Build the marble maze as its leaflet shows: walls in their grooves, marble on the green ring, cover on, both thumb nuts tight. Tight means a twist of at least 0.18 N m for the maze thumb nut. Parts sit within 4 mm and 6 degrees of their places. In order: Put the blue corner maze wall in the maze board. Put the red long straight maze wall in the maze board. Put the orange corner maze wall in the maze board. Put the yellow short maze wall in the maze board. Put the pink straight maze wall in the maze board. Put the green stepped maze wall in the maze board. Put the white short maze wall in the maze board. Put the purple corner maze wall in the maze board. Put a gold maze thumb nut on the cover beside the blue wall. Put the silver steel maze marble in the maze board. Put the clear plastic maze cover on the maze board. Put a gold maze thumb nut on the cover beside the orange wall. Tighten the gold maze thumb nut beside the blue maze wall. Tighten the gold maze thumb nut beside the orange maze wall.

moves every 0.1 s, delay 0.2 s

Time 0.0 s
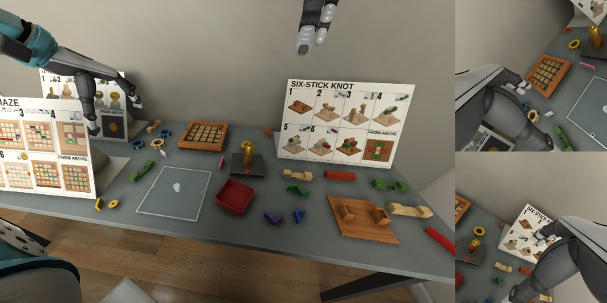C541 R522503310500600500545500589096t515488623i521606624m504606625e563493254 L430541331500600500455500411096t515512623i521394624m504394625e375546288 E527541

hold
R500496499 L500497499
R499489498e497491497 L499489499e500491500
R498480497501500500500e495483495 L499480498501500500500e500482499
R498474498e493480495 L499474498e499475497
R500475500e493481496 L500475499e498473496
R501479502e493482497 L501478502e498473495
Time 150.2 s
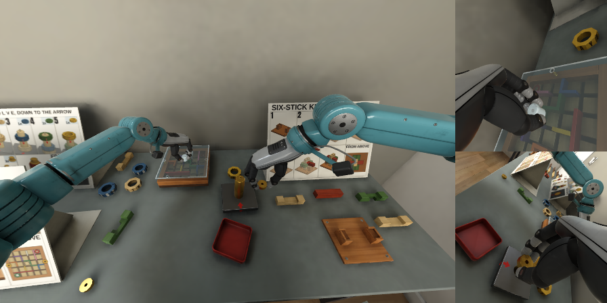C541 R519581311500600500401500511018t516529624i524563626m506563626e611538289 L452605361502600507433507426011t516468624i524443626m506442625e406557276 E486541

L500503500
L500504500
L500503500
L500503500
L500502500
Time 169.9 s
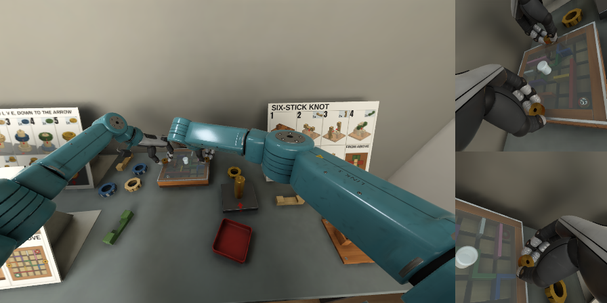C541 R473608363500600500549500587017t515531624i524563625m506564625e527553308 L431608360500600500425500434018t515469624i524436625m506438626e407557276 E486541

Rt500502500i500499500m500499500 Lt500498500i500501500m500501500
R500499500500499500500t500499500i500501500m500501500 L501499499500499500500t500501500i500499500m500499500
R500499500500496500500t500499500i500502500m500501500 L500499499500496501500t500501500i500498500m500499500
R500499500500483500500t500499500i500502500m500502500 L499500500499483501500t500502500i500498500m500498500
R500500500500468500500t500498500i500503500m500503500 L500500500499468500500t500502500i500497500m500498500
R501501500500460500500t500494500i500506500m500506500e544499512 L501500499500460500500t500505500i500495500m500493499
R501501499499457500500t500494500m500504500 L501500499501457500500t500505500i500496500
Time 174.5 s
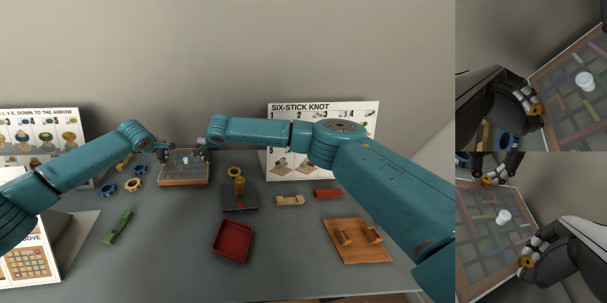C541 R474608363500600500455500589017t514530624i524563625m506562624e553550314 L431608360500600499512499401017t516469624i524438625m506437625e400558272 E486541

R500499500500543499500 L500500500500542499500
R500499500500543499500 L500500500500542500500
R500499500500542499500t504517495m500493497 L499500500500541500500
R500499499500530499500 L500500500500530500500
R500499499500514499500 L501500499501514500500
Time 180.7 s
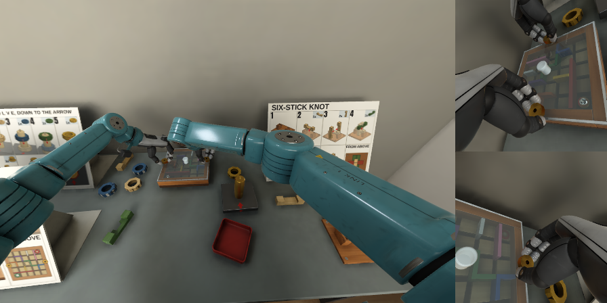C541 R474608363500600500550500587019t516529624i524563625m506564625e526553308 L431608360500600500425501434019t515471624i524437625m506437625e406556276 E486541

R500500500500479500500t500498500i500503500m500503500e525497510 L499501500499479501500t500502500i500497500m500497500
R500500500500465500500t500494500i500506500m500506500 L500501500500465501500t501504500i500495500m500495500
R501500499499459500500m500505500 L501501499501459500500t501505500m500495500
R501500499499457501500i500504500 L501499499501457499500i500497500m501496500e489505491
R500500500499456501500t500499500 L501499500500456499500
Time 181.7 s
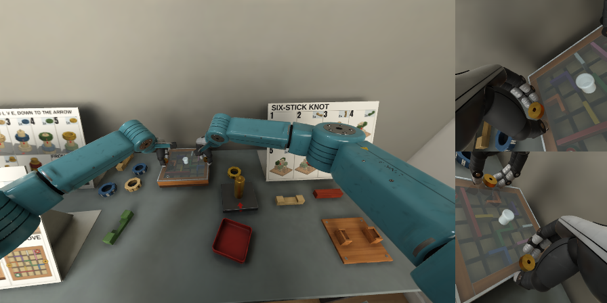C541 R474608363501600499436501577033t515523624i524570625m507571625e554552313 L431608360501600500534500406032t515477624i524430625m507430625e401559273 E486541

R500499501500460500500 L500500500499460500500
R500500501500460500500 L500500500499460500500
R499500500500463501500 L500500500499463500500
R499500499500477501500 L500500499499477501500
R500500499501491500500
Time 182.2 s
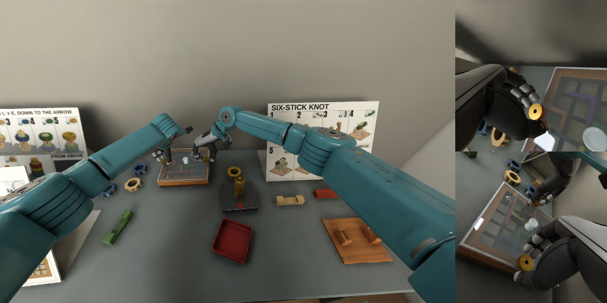C541 R474608363501600500402501522033t515523624i524570625m507571625e550555313 L431608361501600501585500447033t515477624i524430625m507430625e420558281 E486541

L500500499500499500500
hold
L500501500500500500500
Rt500501500m500499500
Rt500505500i500495500m500495500 Lt500495500i500504500m500504500
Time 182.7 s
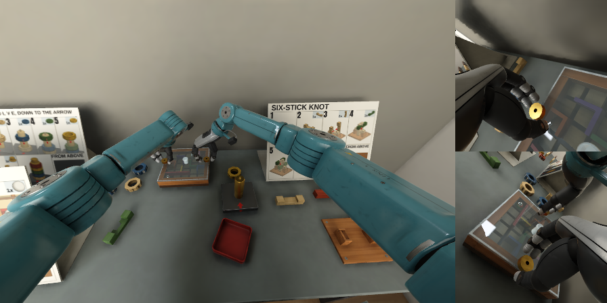C541 R474608363500600500400500501033t515523624i524570625m507571625e544555312 L431608361500600500594500466033t515477624i524430625m507430625e429556283 E486541

hold
R500500500500501500500t500505500m500495500 Li500504500m500504500
Rt500504500i500495500m500495500 L500500500500501500500t500496500i500505500m500504500
Rt500504500i500495500m500495500 Lt500497500m500504500
R500500500500501500500t500502500i500499500m500499500 L500500500500501500500t500497500i500504500m500504500
Rt500509498i499498499m500497498 Lt500497499i499501499m500501499
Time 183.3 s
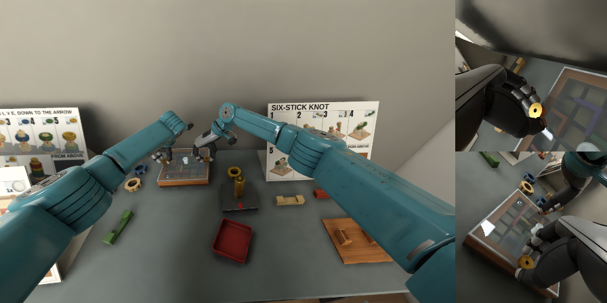C541 R474608363500600501400500502022t516528624i524565625m507565626e544555312 L431608361500600500594500465023t515472624i524435625m506434625e429556283 E486541

Rt501517495i499495498m499494497 L500500500500501500500t501490497i499504498m500503498
R500500501500511500500t501517494i499493497m499493496 L500500500500511500500t501483495i498508498m499507497e481501497
R500500501500527500500t502518494i499491497m499491497e527495504 L500500500500526500500t501482494i498509497
R499500500500537500500t502518494i499490497 L499499500500536500500m500508497
R499500499500539501500e521495502 L499499500500540500500i499509497m500508497
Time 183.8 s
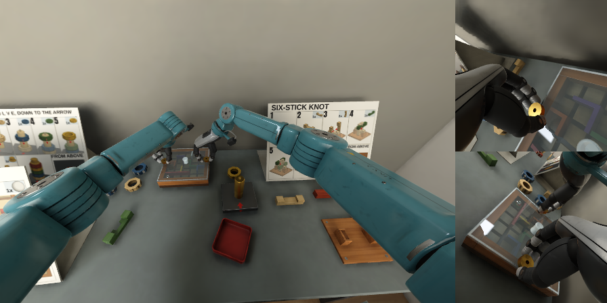C541 R474608363500600500400500509017t515531624i524563625m506562625e546555312 L431608361500600500591500459018t516470624i524437625m506436624e425557282 E486541

R499499500500540501500e511502500 L499500500500541500500
R499500500500541501500 L500499500500541499500
R499500500500545500500 L500499500500545499500
R499500500500549500500 L500500500500549500500e474496486
R499499500500549500500 L500499500500548500500
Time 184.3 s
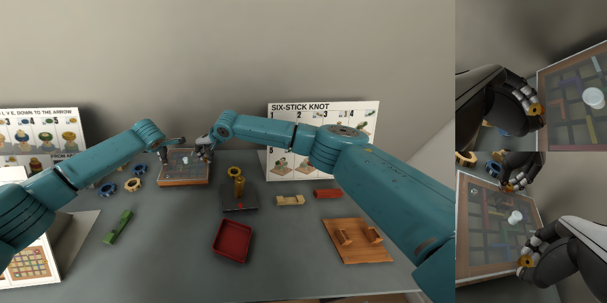C541 R474608363500600500429500571016t515530624i525562625m505562625e556553313 L431608360500600500543500410017t516469624i524438625m506437624e404559274 E486541

R500499500500546500500 L500499500500544499500
R500499500500543500500t503517495i498493498m501493497 L500499500500542499500
R500499500500542500500 L500499500500542500500
R500499500500542500500e454497489 L500499500500542500500
R500500499500535499500t503516496m500494498 L500499500500535500500
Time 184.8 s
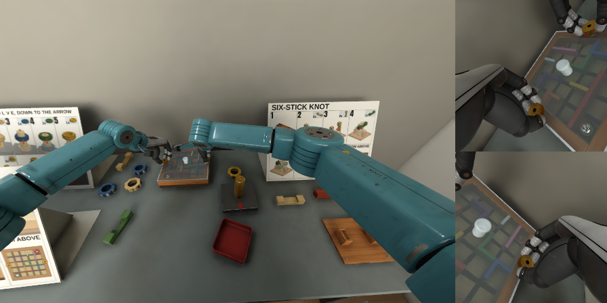C541 R474608363500600500505500600017t515530624i524562625m506562625e542554312 L431608360500600500463500407017t515469623i524438625m506437624e398558271 E486541

R500499499500519499500t503515496 L501499500501519500500
hold
Rt503514496i498493498
Rt503513496m499495498
Rt503512496i499494498
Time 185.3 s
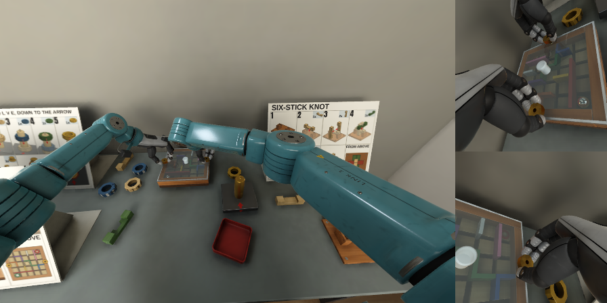C541 R474608363500600500549500587017t515530624i524563625m507562625e527553308 L431608360500600500425500434017t515469624i524438625m506437624e406557276 E486541

Rm500495498
Ri499493498
Rt502514496i498492498m500494497
Rt502515495i498491497m500493497
Rt502516495
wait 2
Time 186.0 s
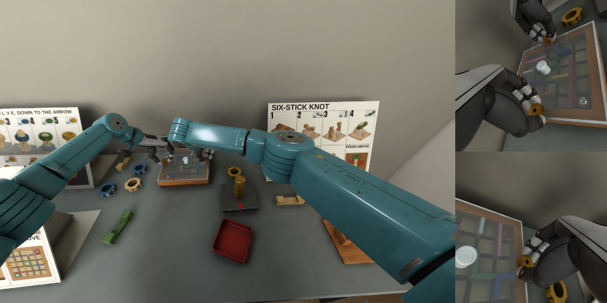C541 R474608363500600500549500587018t516530624i524564625m506562625e527553308 L431608360500600500425500434018t515470624i524438625m506437625e406557276 E486541

Rt501509498i499495499m500496499 Lt500490498i499505499m500504499
Rt500501500i500499500m500499500 Lt500499500i500501500m500501500
Rt500499500i500501500m500501500 Lt500501500i500499500m500499500
R499500499500497500500t500499500i500501500m500502500 L500500500500496500500t500501500i500498500m500498500
R499500500500482500500t500498500i500502500 L499500500499482500500t500501500i500497500m500498500
R500500500500467500500t500497500i500502500m500502500 L499501499499467500500t500501500i500497500m500497500e473501485
R501500500499460500500t500495500i500505500m500506499 L500501499500460500500t500504500i500494500m500495500
R500500499499459500500m500507499 L501500499501459500500t500505500
R500500500499458501500t500497500m500505500e538498506 L501500500501458499500m501497500
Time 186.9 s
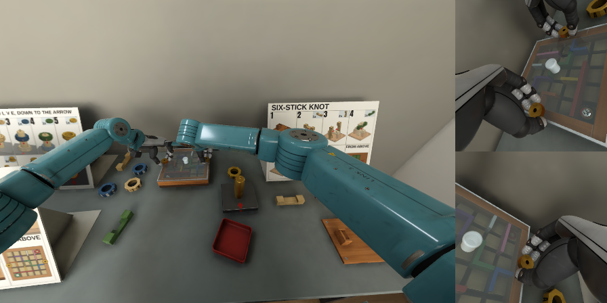C541 R473608363501600500519499598024t515527624i524567626m506566626e535554310 L431608360499600499450499414024t515472624i524434625m506434625e400557273 E486541

R501500500499455501500m500501500 L500500500500455499500m501498500e506503503
R501500501500451501500t500499500 L500499501500450500500i499499500
R501500501500450501500e521495502 L500499501500449500500
R501500501500454501500 L500500501500453500500
R500499502500459501500 L500500500500457500500
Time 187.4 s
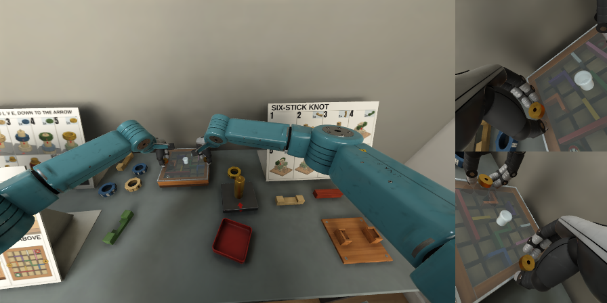C541 R473608362501600500440500580032t515523624i524571626m506571625e553553313 L431608360500600500529500404033t515477624i524429625m507429625e400557272 E486541

R500500501499460500500 L500500499500459500500
R500500501500460500500 L500501500500459501500
R500500500500461500500 L500501500499461501500
R500500499500474500500 L501500499499474500500
R499499499500489500500
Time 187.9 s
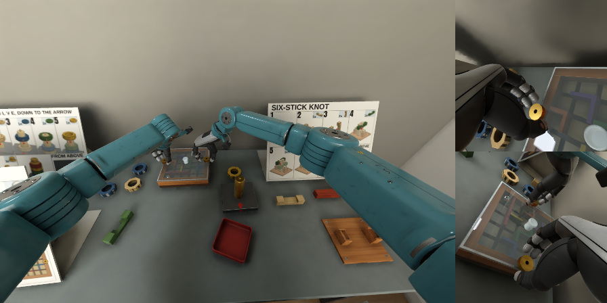C541 R474608363500600500402500518033t515523624i524571626m506571625e551555313 L431608361500600501587500451033t515477624i523429625m507429625e419557281 E486541

L500501498
hold
hold
hold
Rt500502500i500497500m500498500 Lt500498500i500501500m500502500
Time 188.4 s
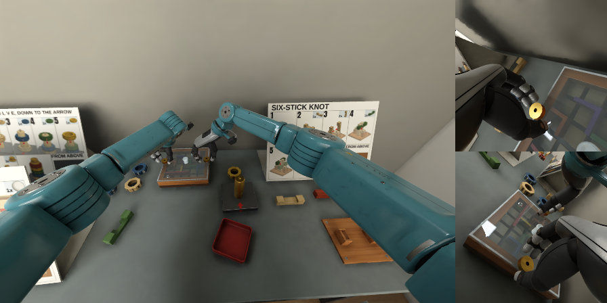C541 R473608363500600500400500501033t515523624i524571626m506571625e544555312 L431608360500600500594500466033t515477624i523429625m507429625e428556283 E486541

Rt500505500i500494500m500493500 Lt500495500i500507500m500507500
Rm500496500 Li500509500m500504500
R500500500500501500500t500504500i500494500m500496500 L500500500500501500500t500496500i500504500m500505500
Rt500499500i500495500m500496500 Lt500496500i500504500m500505500
R500501500500501500500t500504499i500498499m500498499 Li500499500
Rt501511497i499496498m500496498 L500500500500501500500t500498500i500501500m500501500
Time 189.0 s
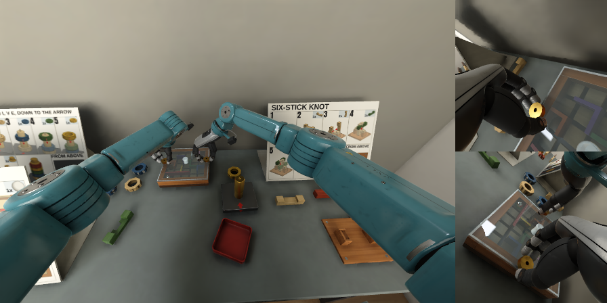C541 R474608363500600500400500502022t515527624i524564626m506565625e544555312 L431608360500600500594500465022t515472624i524435625m507435625e428556283 E486541

R500500500500503500500t501514496i499496498m500496498 L500500500500504500500t501491497i499505498m499503498
R500500501500517500500t501512497 L500500500500517500500t502484495i499508498m499506497e474502495
R500500501500532500500t500512497i499495499m500495499 L500500500500531500500t501488496i499506498m500505497
R500500500501539500500t501512497i499494498 L499500500500538500500t501487497i499507499m500506498
R500500500500540501500t501514496i499493498m499493498 L500500501500540500500t501486496i499509498m500506498
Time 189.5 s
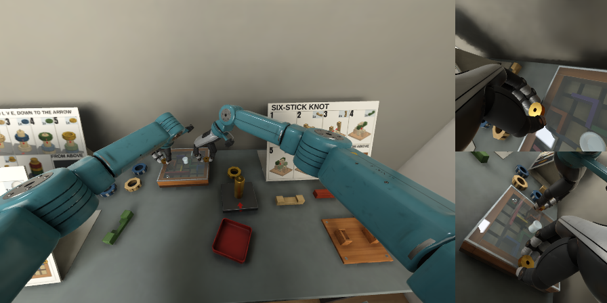C541 R474608363501600500402501519018t516530624i524562625m507563624e547555313 L431608360500600500586500450018t516470624i523436625m506437625e423556282 E486541

R500500500500540501500t501516495i499492498m499492497 L500499501500540499500t500484495i499510497m500507497e463499485
R500500500500543501500t502516495 L500500500500543499500t501482494m500507497
R500500500500547500500t502517495i498491497m500490496 L500500500500547499500t501485495i499508497m500506497
R500500501500549500500 L501500500500548500500t500488496i499506498m500504498e479496488
R500500501500547500500 L501500500500546500500t500487496i499507498m500505498
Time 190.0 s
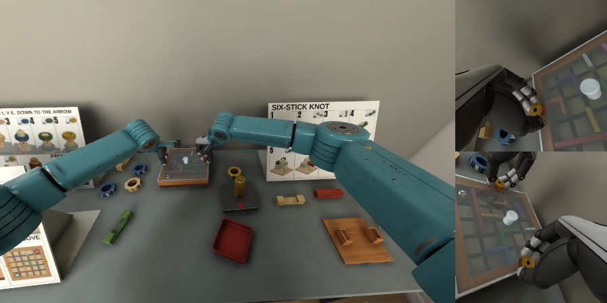C541 R474608362500600500441500581017t515531623i524561625m506564625e555551313 L431608360500600500528500404017t515469624i524437625m506438624e402557274 E486541

R501500500500544500500 L501499500500544500500t501485496i499509498m500506498
R501500500500543500500 L500499500500542500500t502483495i499510497m499508497
R501499499500542500500e458498491 L500500500500542500500
R501499499500541500500 L500500500500541500500t502482494i498510497m499508497
R501500499500528499500 L501499499500529500500
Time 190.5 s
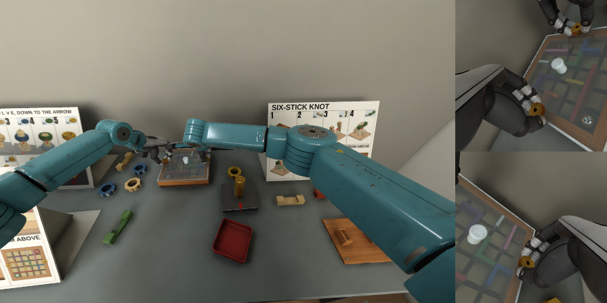C541 R473608363500600500519500598017t515530624i524561625m507563625e539553312 L431608360500600500450500413017t515469624i524437625m506438624e398557271 E486541

R500500499500512499500t502516495i499492498m499491497
Lt501485495i499509497m500507498
Lt501484495i499510497
hold
Rt501509498i499496499m500495498 Lt500490497i499506498m500505498
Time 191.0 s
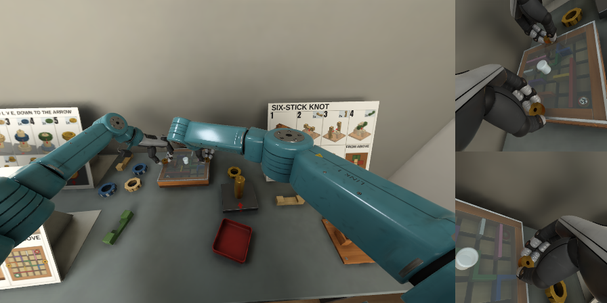C541 R473608363500600500550500587017t515530624i524561625m506563625e526552308 L431608360500600500425500434017t515469624i524437625m506438625e406556276 E486541

Rt500502500i500499500m500499500 Lt500498500i499501500m500501500
R500500499500499501500t500499500i500501500m500501500 L501500499t500501500i500499500m500499500
Rt500499500i500501500m500501500 Lt500501500i500498500m500498500
R500500500500493500500t500498500i500502500m500502500 L500500500500493500500t500501500i500498500m500498500
R500500500500477500500t500498500i500502500m500502500 L499500500500477500500t500502500i500497500m500497500
R500500500500464500500t500494500i500508500m500506500 L500500500500464500500t501505500i500495500m500494500
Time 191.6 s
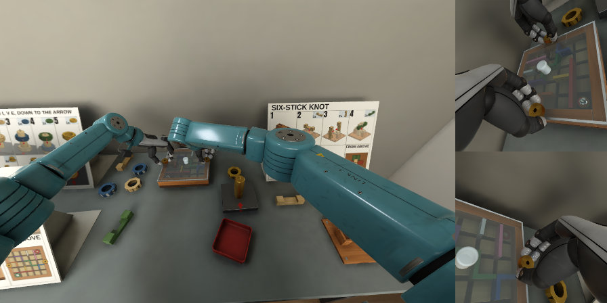C541 R473608363500600500549500587020t515528624i524563626m506565625e527552308 L431608360500600500425500434021t515472624i524435626m506436625e406556276 E486541

R501500500500459500500t500495500e543497511 L501501499500459500500e479504487
R501500500500457500500 L501500500500457500500t500504500
R500500500499456500500m500501500 L500500500501455499500
R500500500499452500500 L500499501501452499500m501499500
R500500500499449501500e527495502 L500500500500449500500
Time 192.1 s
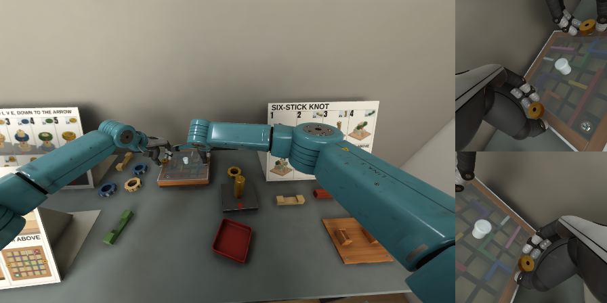C541 R474608363501600500491500600033t515523624i524570626m506571625e545552313 L431608360499600499475499403032t515476624i524430625m506430625e397557271 E486541

R501499501500452501500 L501500501500452500500
R501498502500457501500 L500499501500456500500
R500499501499460501500 L500500500500459500500
R499499501500461501500 L500500500500460501500
R499500501500460500500 L500501500499460501500
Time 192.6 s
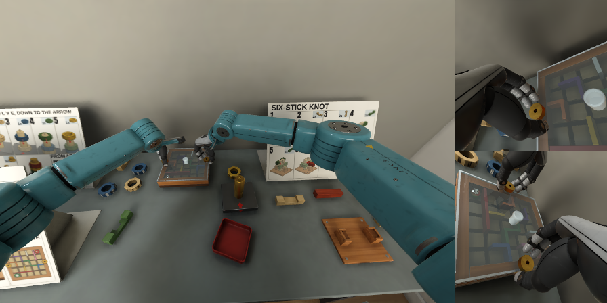C541 R474608362501600500419501559033t515523624i524571626m506571625e556551314 L431608360501600500556500417033t515477624i524430625m507429625e407558276 E486541

R500500500500464500500 L500501500499464500500
R499500499500478501500 L500500499499479500500
hold
L500500499500499500500
hold
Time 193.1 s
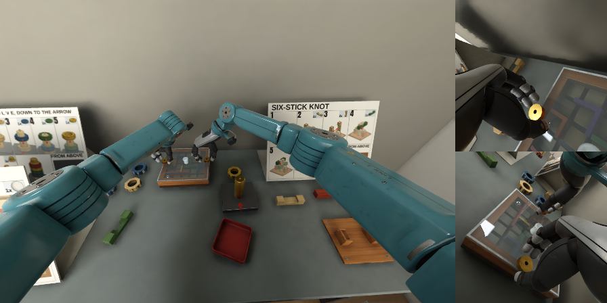C541 R473608362500600500400500502033t515523624i524571626m506571625e544554312 L431608360500600500594500465033t515477624i524430625m507429625e428556283 E486541

hold
hold
Rt501504500i500495500m500496500 Lt500496500i500504500m500504500
Rt501505500i500494500m500495500 Lt500495500i500505500m500505500
R500500500500501500500i500494500m500495500 L500500500500501500500t500495500i500505500m500505500
Rt500504500i500494500m500495500 Lt500496500i500506500m500505500
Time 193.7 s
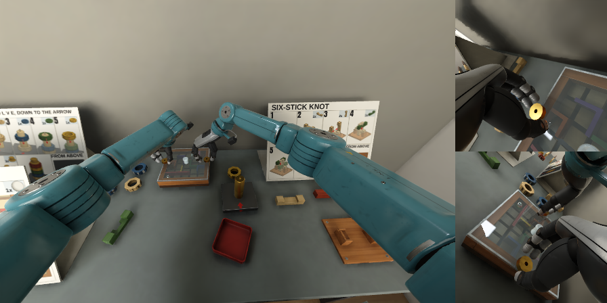C541 R473608363500600500400500501030t515524624i524569626m506569625e544554312 L431608360500600500594500466030t515476624i524431626m507431625e428556283 E486541

Rt500499500i499498500m500499500 Lt500496500m500505500
R500500500500501500500t500504499i499497499m500498499 L500500500500501500500t500501500i500501500m500501500
Rt501511497i499495498m500496498 Lt500494498i499503498m499502498
R500501500500503500500t502519495i499492497m499493497 L500501500500503500500t501486496i499506498m499505497
R500500501500517500500t502518495e519496502 L500500500500517500500t501484495i499508497m499507497
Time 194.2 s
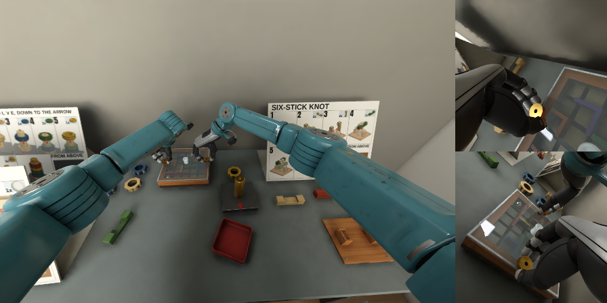C541 R473608363500600500400500503022t515527624i523562625m506564625e545554312 L431608360500600500593500464021t515473625i524436626m507436626e428556283 E486541

R500500501500532499500t502518495i499491497m500494498 L500500500500531500500t501485496
R500500500500538500500t502518495i498490497m500494498 L499500500500538500500t501484495i498509497m500507497
R499500499500539501500e518495501 L499500500500540500500t501483495e458502485
R499500499500539501500e508503500 L499499500500540500500m500507498
R499500500500541500500 L499499500500541500500
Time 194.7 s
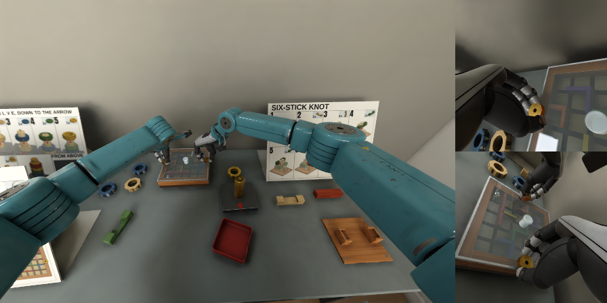C541 R474608363501600500411501545017t515530624i524562625m506561624e554552313 L431608361500600500569500428017t516470624i524438625m506438624e414559279 E486541

R499500500500546500500 L499500500500545500500
R499500500500549500500 L499500500500549499500e476496487
R499500500500548500500t503516495i498491497m500494498 L499500500500547499500
R499500500500545500500 L499500500500544499500
R499500500500543500500 L499500500500542500500
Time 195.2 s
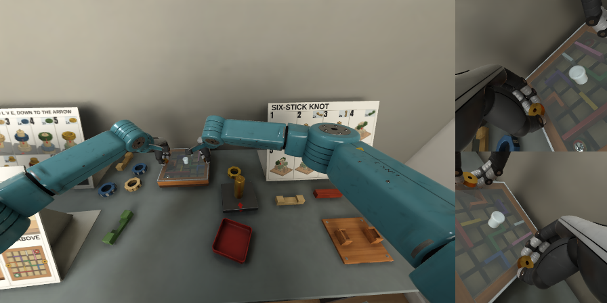C541 R474608363500600500470500596017t514530624i524561625m506561624e551552313 L431608360500600499495499400017t516469624i524437625m505438625e398558271 E486541

R499500500500542500500t504515496 L499500500500542500500
R499500499500542499500m500495498e453497486 L499500500500542500500
R500500499500530499500 L500500500500530499500
R500500498500514499500 L500499500501514499500
R500500498499504500500 Lt499485495
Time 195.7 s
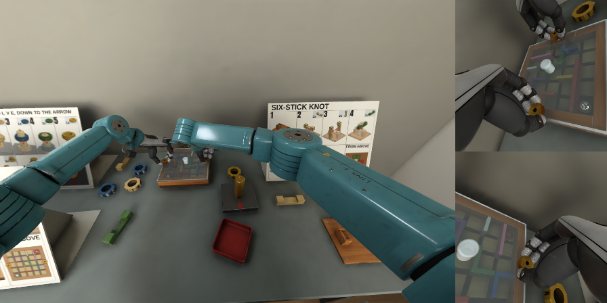C541 R474608363500600500538500592017t513529624i523561625m506562624e531553309 L431608360499600499433499426017t516469624i524437625m505438625e403557274 E486541

Rt504511497i499493498m500496498 Lt499490497i499507498m501505498
R499500499t504510497
Rt503512497i499492498
Rt503513496i498491497m500494498
Rt503515496i498490497
